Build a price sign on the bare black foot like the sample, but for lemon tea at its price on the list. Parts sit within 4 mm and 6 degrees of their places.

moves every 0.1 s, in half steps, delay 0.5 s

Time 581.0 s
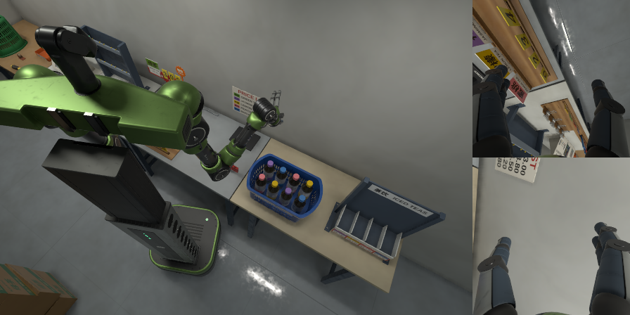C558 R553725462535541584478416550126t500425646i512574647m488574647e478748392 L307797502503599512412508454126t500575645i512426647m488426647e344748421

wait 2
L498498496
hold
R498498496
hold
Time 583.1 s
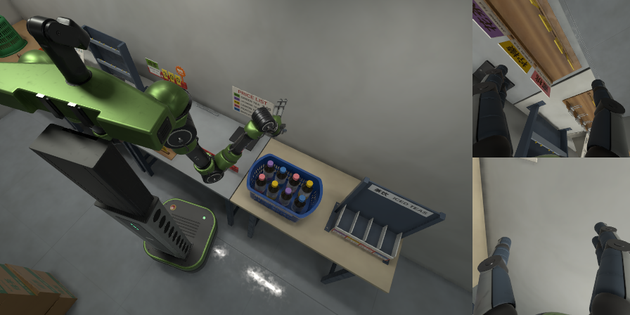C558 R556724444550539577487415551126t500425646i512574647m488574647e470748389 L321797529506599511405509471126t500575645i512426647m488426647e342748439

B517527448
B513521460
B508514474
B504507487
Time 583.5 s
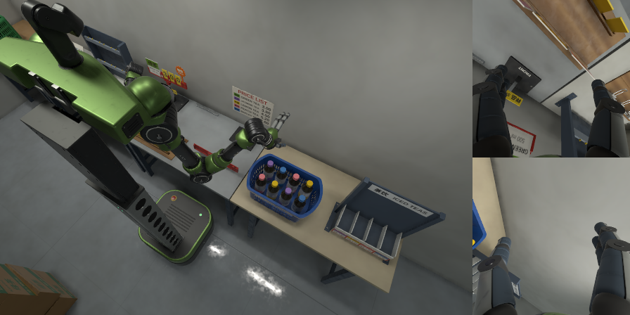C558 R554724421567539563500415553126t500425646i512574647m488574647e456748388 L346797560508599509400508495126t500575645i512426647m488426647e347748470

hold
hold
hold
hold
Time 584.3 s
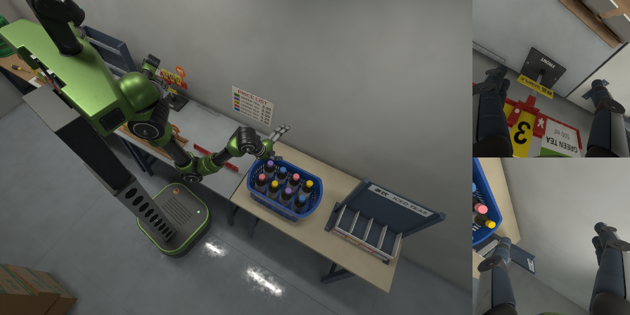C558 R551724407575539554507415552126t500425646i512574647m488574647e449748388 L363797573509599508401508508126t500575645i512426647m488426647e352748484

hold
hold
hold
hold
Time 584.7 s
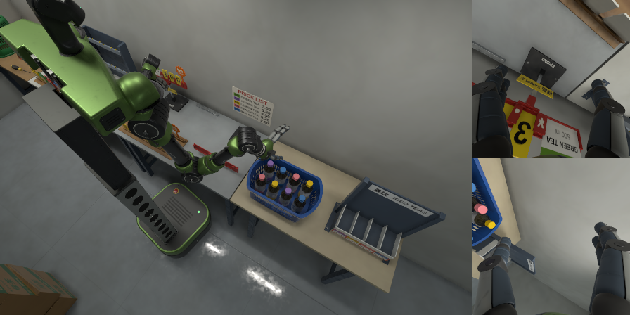C558 R551724408575539554507415552126t500425646i512574647m488574647e450748388 L363797573509599508401508508126t500575645i512426647m488426647e352748484

R498500499 L498502499
R498510499e500510500 L498510499e502510501
R497524497e500526500 L498524499e502524501
R497540497e500542500 L498540499e502542501
R498552499e497552500 L498554499e502550501
R498562499e492554501 L498562499e500554500
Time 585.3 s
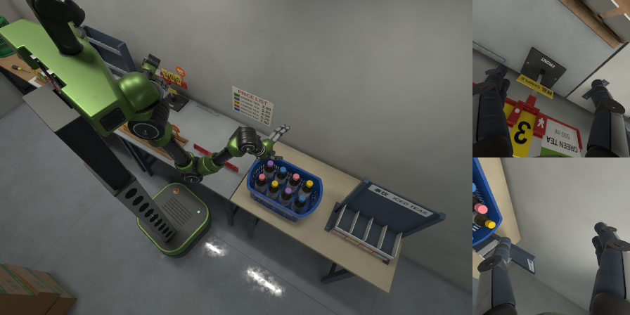C558 R551724408575539554507415552126t500425646i512574647m488574647e449748388 L363797573509599508401508508126t500575645i512426647m488426647e352748484

R498560499e494554501 L498560499e500552500
R497556497e497554500 L498554499e500552500
R498550499e500552500 L498550499e502552501
R498550499e500552500 L498550499e502552501
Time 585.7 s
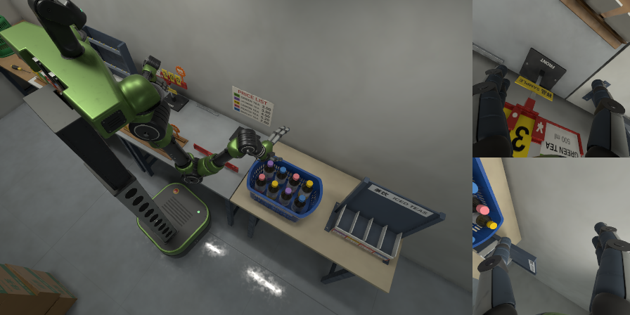C558 R551729408575539554507415552126t500425646i512574647m488574647e449754388 L363802573509599508401508508126t500575645i512426647m488426647e352753484

R498550499e500552500 L498552499e502552501
R498552499e500552500 L498552499e502552501
R498550499e502552501 L498550499e502552501
R498550499e502552501 L498550499e502552501
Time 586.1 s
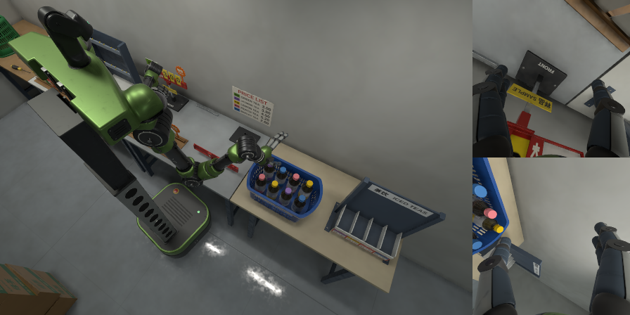C558 R551739408575539554507415552126t500425646i512574647m488574647e448763388 L363812573509599508401508508126t500575645i512426647m488426647e352762484

R498548499e503552500 L498550499e502552501
R498550499e502552501 L498550499e502552501
R498548499e503552500 L498548499e500552503
R497542497e507550501 L498542499e500552503
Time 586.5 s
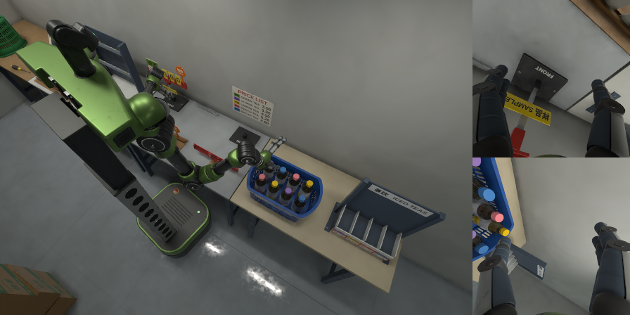C558 R551748408575539554507415552126t500425646i512574647m488574647e448772388 L363821573509599508401508508126t500575645i512426647m488426647e352771484

R497528497e511540499 L500528500e500542503
hold
R498504499
hold
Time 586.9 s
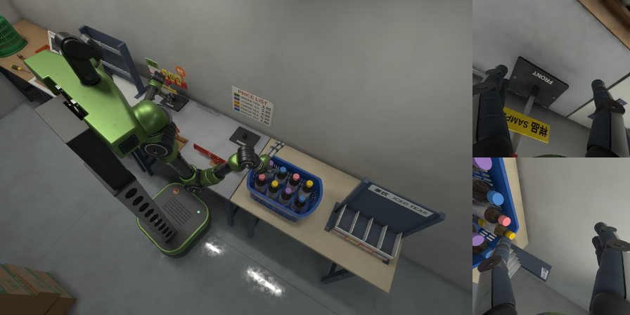C558 R551757408575539554507415552126t500425646i512574647m488574647e448780388 L363830573509599508401508508126t500575645i512426647m488426647e352780484

hold
L516504493502510501500
L540508487500524503500
L566512480501546506500
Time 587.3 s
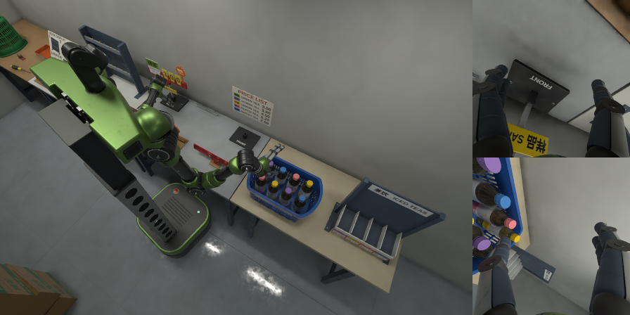C558 R551761408575539554507415552126t500425646i512574647m488574647e450785388 L363834573509599508401508508126t500575645i512426647m488426647e352785484

L585514477501564508500
L597518472502578510500
L605518471502584510500
L614520473502586510500
L623520475502588510500
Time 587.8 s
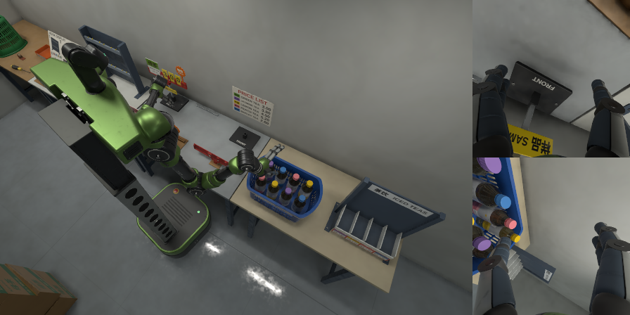C558 R551761408575539554507415552126t500425646i512574647m488574647e449785388 L367835572509599508402507516126t500575645i512426647m488426647e352785483

L629522480503588513500
L634520487503586515500
L629518496501586514500
L621516502499586510500
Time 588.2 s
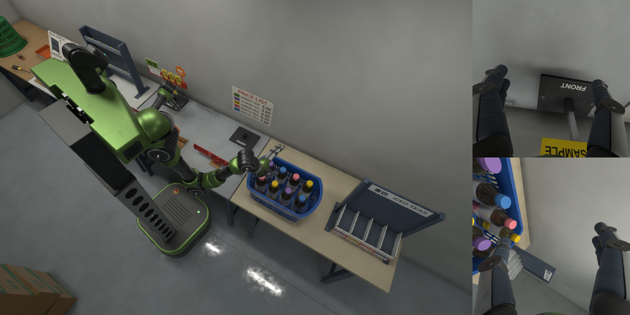C558 R551761408575539554507415552126t500425646i512574647m488574647e449785388 L383838568505600505418501557126t500575645i512426647m488426647e354786478

L600512508496580505500
L581510513493572499500
L560506516490560497500
L547506516488550495500
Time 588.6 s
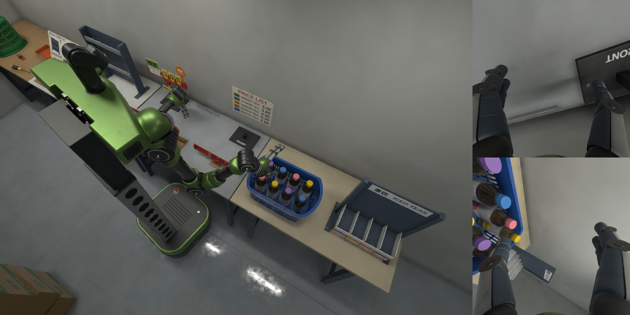C558 R551761408575539554507415552126t500425646i512574647m488574647e449785388 L405842564499600505457495590126t500575645i512426647m488426647e360785480

L535504514491536495500
L527502512494524495500
L515500507497514497500
hold
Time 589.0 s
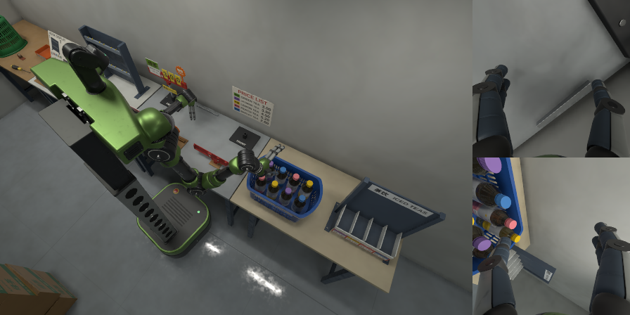C558 R551761408575539554507415552126t500425646i512574647m488574647e449785388 L422844566497600503502497600126t500575645i512426647m488426647e365783484

hold
hold
L500500500
L500504503
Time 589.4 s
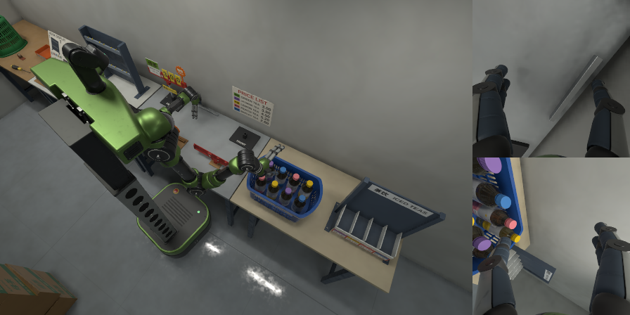C558 R551761408575539554507415552126t500425646i512574647m488574647e449785388 L428845568499600498522502598126t500575645i512426647m488426647e368782487

L501506506
L501508508
L501510508
L501510508
L501510506
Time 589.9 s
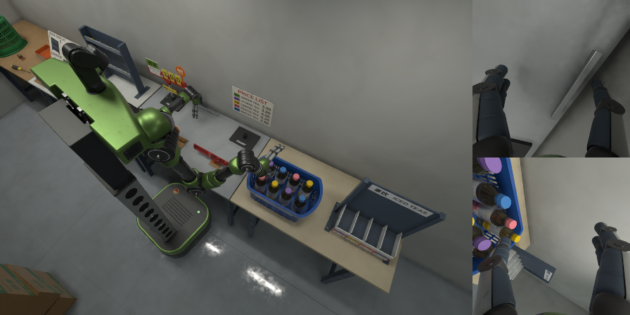C558 R551761408575539554507415552126t500425646i512574647m488574647e449785388 L429845568499600498525503597126t500575645i512426647m488426647e368781488

L499510504500500497500
L499512502
L499512502
L498514499500500500500
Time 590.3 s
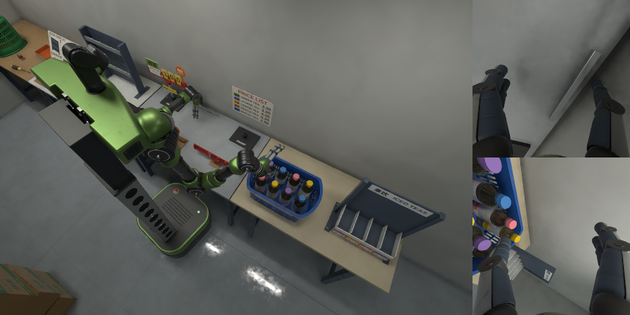C558 R551761408575539554507415552126t500425646i512574647m488574647e449785388 L430847570499600498525503597126t500575645i512426647m488426647e369781490

L500514500
L498514499
L498514499
L498514499
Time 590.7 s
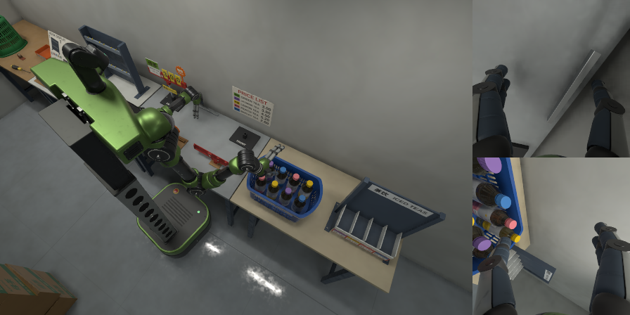C558 R551761408575539554507415552126t500425646i512574647m488574647e449785388 L430849570500600497525502597126t500575645i512426647m488426647e369780490

L498512499
L498512499
L498514499
L497514500
